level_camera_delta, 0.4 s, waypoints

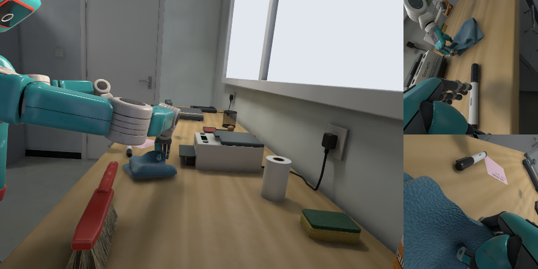R -109 264 738, 3 99 -12, -25 12 96, 8, tips 11 25 79, 13 44 82, 3 43 82, -9 42 80, -18 43 73. L -305 225 895, 0 100 0, -83 0 56, 63, tips 10 8 81, 14 -68 82, 3 -70 83, -9 -70 81, -18 -67 68. Camera 287, 2 22 97, 100 -9 0

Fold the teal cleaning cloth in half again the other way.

R500501501500500500505t498493502i500497500m500498500r500495500l500496500 L500500500t500499500i500499500m500500500r500500500l500500500
